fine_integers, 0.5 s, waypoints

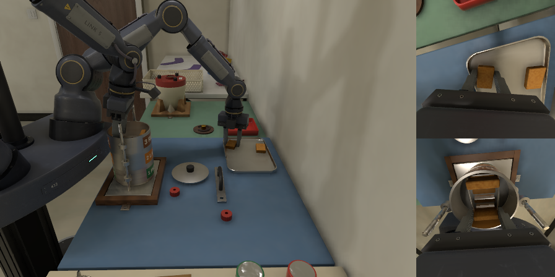R 250 106 167, -18 -7 -98, 35 -94 0, 56. L 509 445 17, 0 0 -100, 100 -1 0, 40. Base. Camera 704 -469 502, -27 85 -45, 95 31 1
24981,10566,16684,30447,5509,-3017,5552,50936,44484,1718,-22277,-22145,-12,3953,0,0,0

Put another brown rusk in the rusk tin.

24977,10587,16667,30458,5514,-3004,6052,50999,44440,1689,-22278,-22146,27,3344,0,-5,-1
